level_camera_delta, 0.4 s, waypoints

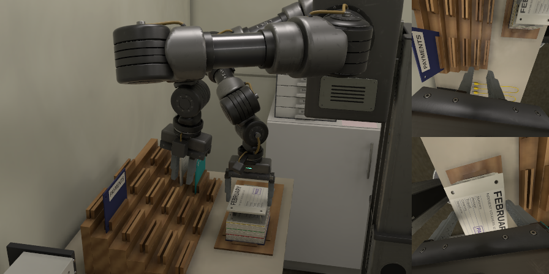R 120 718 1288, 0 100 0, -98 0 21, 104. L -56 571 1135, -11 99 10, 92 14 -36, 29. Base. Camera 830, 0 38 92, 100 0 0

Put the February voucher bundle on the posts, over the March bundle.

R500522501499500501492 L500500501 B500500500
